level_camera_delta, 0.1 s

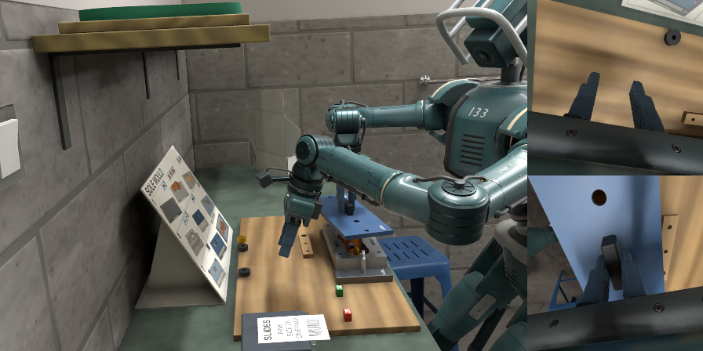R 182 412 1197, 0 100 0, -98 0 -19, 15. L 24 417 985, -32 95 5, 2 -5 100, 38. Base. Camera 547, -1 26 97, 100 5 0

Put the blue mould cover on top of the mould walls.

R508508479500516500493 L490503486502487502500 B500500500
